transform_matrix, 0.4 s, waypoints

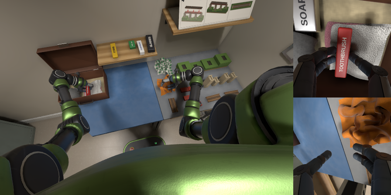R 489 -257 102, 13 48 -87, -22 -84 -50, 46, tips 0 -32 145, 12 31 147, -12 31 147. L 623 321 66, 14 0 -99, 0 -100 0, 25, tips 0 22 145, 12 -20 146, -12 -20 146. Base. Camera 92 -14 879, 40 -10 -91, -24 -97 0
right matrix: 0.966 -0.222 0.130 0.489 -0.257 -0.839 0.479 -0.257 0.003 -0.496 -0.868 0.102; gripper: 0.046; thumb: 0.000 -0.032 0.145; index: 0.012 0.031 0.147; middle: -0.012 0.031 0.147
left matrix: 0.990 -0.004 0.138 0.623 -0.004 -1.000 0.000 0.321 0.138 -0.001 -0.990 0.066; gripper: 0.025; thumb: 0.000 0.022 0.145; index: 0.012 -0.020 0.146; middle: -0.012 -0.020 0.146
base: 0.000 0.000 0.000

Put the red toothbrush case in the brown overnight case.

right matrix: 0.966 -0.222 0.130 0.489 -0.257 -0.839 0.479 -0.258 0.003 -0.497 -0.868 0.102
left matrix: 0.991 -0.005 0.137 0.623 -0.005 -1.000 0.003 0.321 0.137 -0.004 -0.991 0.066; gripper: 0.036; thumb: 0.000 0.027 0.145; index: 0.012 -0.025 0.146; middle: -0.012 -0.026 0.146
